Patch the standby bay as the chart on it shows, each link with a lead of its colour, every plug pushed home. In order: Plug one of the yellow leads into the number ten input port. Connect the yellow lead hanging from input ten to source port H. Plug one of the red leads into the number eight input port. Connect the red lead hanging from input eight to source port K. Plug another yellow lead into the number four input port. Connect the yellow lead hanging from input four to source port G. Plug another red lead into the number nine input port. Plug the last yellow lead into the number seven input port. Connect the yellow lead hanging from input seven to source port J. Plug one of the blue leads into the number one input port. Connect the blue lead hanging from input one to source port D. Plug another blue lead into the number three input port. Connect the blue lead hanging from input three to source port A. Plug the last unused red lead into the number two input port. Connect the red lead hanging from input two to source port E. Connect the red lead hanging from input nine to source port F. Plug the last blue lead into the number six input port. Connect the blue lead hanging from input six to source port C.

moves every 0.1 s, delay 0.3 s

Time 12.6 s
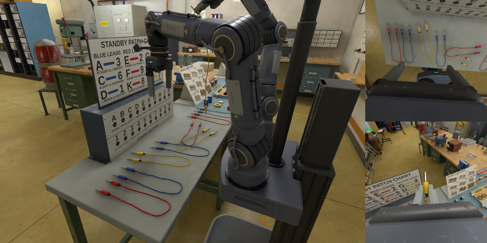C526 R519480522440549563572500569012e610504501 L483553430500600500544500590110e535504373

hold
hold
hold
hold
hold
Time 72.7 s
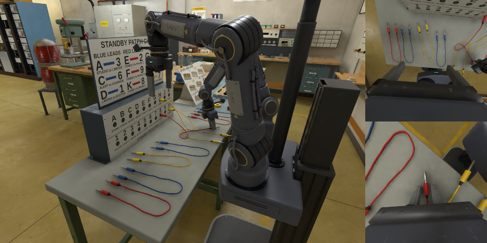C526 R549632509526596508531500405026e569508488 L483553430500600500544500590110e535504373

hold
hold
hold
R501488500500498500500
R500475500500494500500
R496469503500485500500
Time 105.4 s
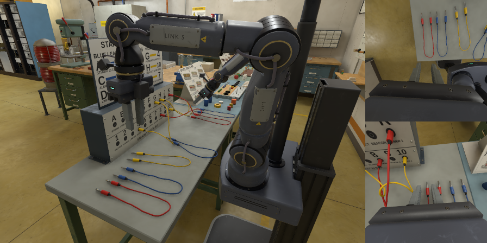C526 R523607547441575529544500590026e605506507 L472558367500600500556500583026e549505358

R500505500500500501500
hold
R501500500
hold
hold
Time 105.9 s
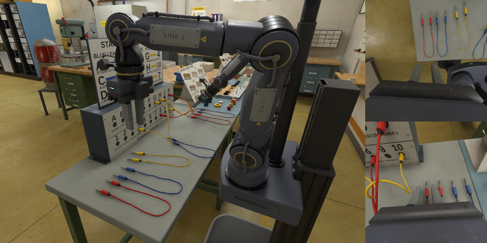C526 R522613548439574529544500590026e602508512 L472558367500600500556500583026e549505358

hold
hold
R501499499
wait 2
R501501499
R501508499
R500516499e491507514
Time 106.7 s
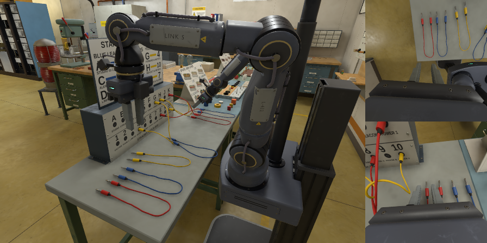C526 R522613548439574529544500590026e602508512 L472558367500600500556500583026e549505358

R500521499e488510518
R501523500e485511518
R501522499e485511517
R501522499e485512517
R501521499e485512516
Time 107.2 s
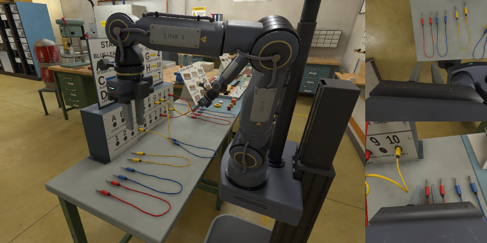C526 R522621547439574529544500590026e597512518 L472558368500600500556500583026e549505358

R501518499501501499500e487511513
R501510500e492507508
R501503500500500500500e498502503
hold
R501499500500500500474
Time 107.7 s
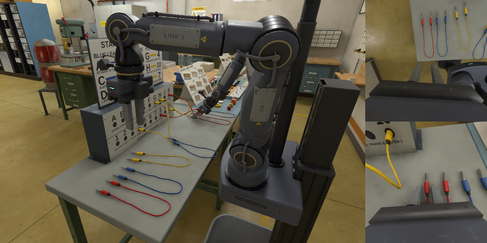C526 R522631547440574530544499590026e590517526 L472558368500600500556500583026e549505358

hold
hold
hold
hold
hold
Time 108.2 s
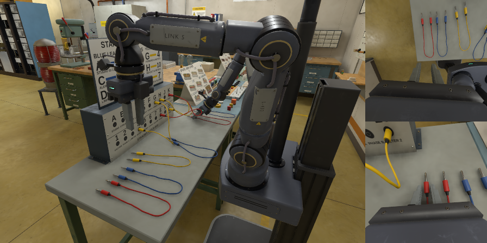C526 R522631547440574530544500590013e590517526 L472558367500600500556500583026e549505358

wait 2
R503487498
R505475497500500499500
R506474497499500497500
R506480497498500495500
R505484498497500494500
R504485498497500494500
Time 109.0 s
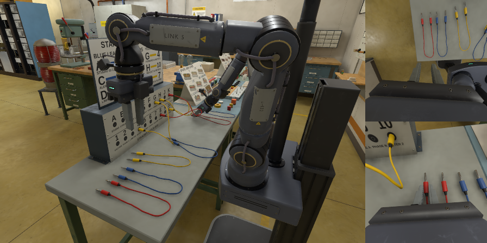C526 R523625547441575530544499590012e595512519 L472558368500600500556500583026e549505358

R504485497496500494500
R503485496496500493500
R503487496496500491500
R504488496495500490500e495495483
R505488494494500488500
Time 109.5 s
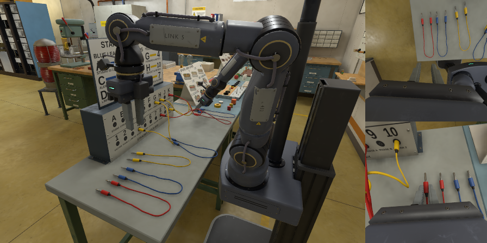C526 R525617545450583525544500590012e596506506 L472558367500600500556500583026e549505358

R505486491493500485500
R503484486493500483500
R502482482492500482500
R498481474494500488500
R492479465498500497500
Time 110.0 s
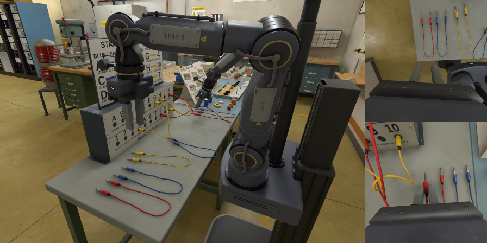C526 R526610541470594515544500590012e592503497 L472558368500600500556500583026e549505358

R490482466503500506500
R489487473506500513500
R488492481507499516500
R487494483508499517500
R485495484508500518500
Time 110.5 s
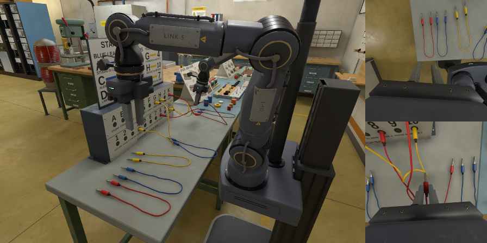C526 R523600527477597512544499590012e599502494 L472558367500600500556500583026e549505358

R482497484508500518500e500497483
R475503488508500517500e475494464
R469512497506500514500e449497454
R467521506504500509500
R469525513
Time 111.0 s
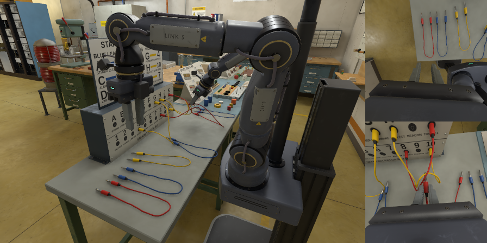C526 R514598518448582526544500590012e602501487 L472558368500600500556500583026e549505358

R474524514
R477521513
R481517511e469512506
R484514509e474511505
R487510507e481508505
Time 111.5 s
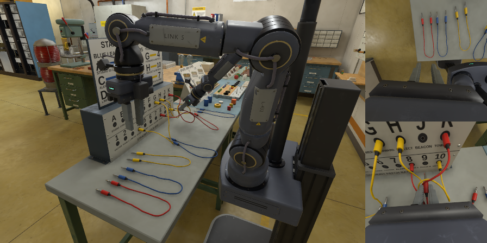C526 R497609522440574530544499590012e574505480 L471558367500600500556500583026e549505358

R491506505e487506504
R495504503e492504503
R498502502e495503501
hold
hold
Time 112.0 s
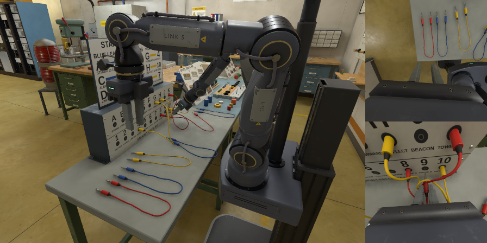C526 R490615526440574530544500590012e564509483 L472558367500600500556500583026e549505358

R500500501
R497500503
R493500505
R490500506
R488499507
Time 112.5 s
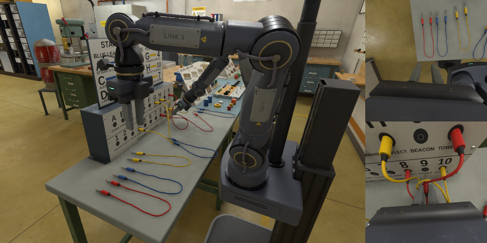C526 R489616526440574530544500590012e564510483 L472558367500600500556500583026e549505358

R487499507
R486499508
R485499508500500501500
R484498509
R485499508
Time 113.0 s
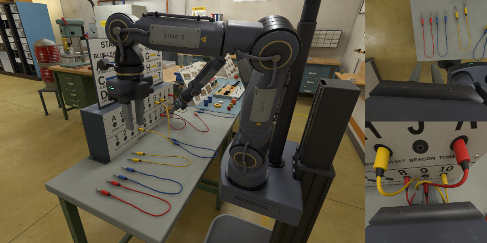C526 R483616529441575529544499590012e561512488 L472558367500600500556500583026e549505358

hold
R495499504
hold
hold
R498499502
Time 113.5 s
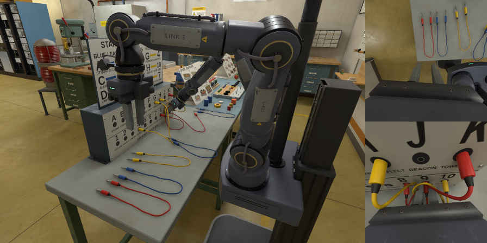C526 R480616531441575529544500590012e560513491 L472558367500600500556500583026e549505358

R501499500
R502499500
R502499500500500501514
hold
hold
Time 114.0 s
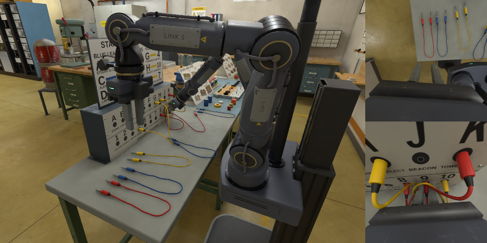C526 R480616531440574529544500590012e560512490 L471558367500600500556500583026e549505358

hold
hold
hold
hold
hold
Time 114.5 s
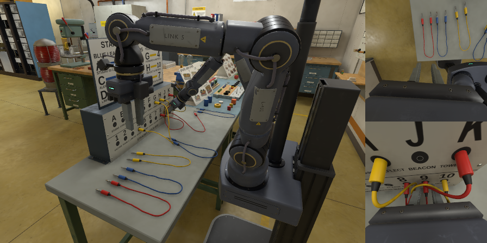C526 R481616531440574529544500590026e561512490 L472558367500600500556500583026e549505358

R509491496
R518481491
R527470487499500499500
R533464485499500498500
R536462482498500496500
R535463478497499494500
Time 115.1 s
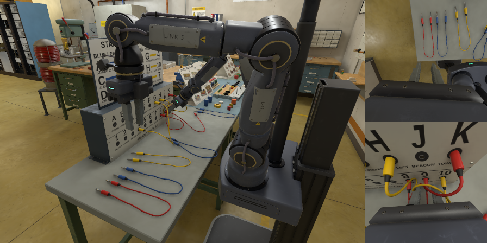C526 R487608527440575529544500590026e571507488 L471558367500600500556500583026e549505358

R526468470496498492500
R514474461496497490500
R497487454496496489500
R484499451495495488500
R474509453496494489500
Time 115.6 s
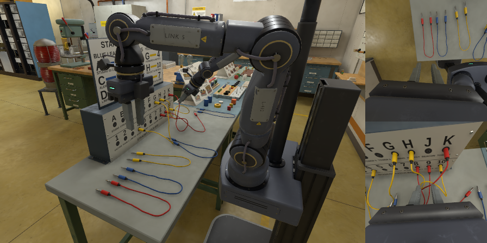C526 R501591513448582523541500591026e598502492 L472558367500600500556500583026e549505358

R470513455497494492500
R470515458498493495500
R469515457499492498500
R470515457500493503500
R470514456501493507500
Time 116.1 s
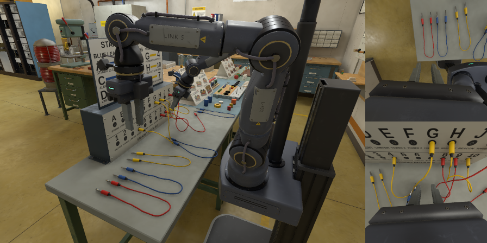C526 R487595488461591513531499595026e579504483 L471558367500600500556500583026e549505358

R472513456502493510500
R472513455502494513500
R473512454502495516500
R475511454502496516500
R476512453502496515500
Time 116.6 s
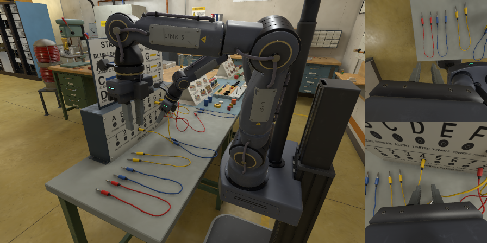C526 R471603464449585510519500598026e565509467 L472558367500600500556500583026e549505358

R477513453502497514500
R479515454501499511500
R482517457501500507500
R486519468500500504500
R492518482500500503500
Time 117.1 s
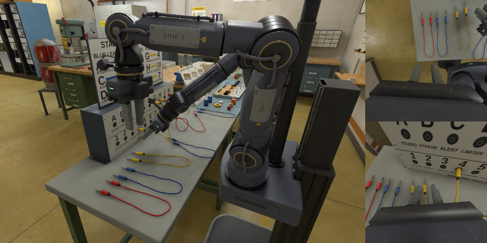C526 R457611439429570510514500599026e561522437 L472558367500600500556500583026e549505358

R498514493
R501509498
R501505501
R501502501
hold
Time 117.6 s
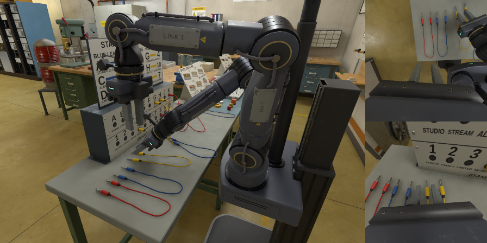C526 R453620429426567510514500599026e559533425 L472558367500600500556500583026e549505358

hold
hold
hold
R501499502
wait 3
R502506500
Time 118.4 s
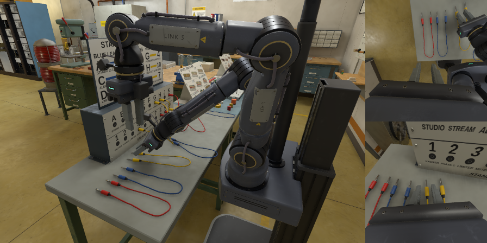C526 R453621430426567510514500599026e559534425 L471558367500600500556500583026e549505358

R501513500
R501517501500499500500
R501516501
R501516501
R501513500
R501507500
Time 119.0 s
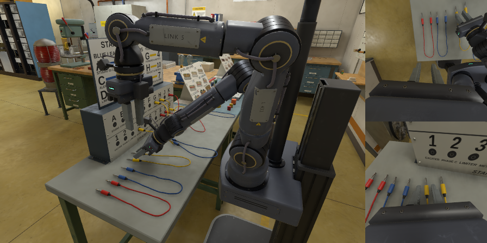C526 R453627430427567510513500599026e557538422 L471558367500600500556500583026e549505358

hold
hold
R502499501500500500474
hold
hold
hold
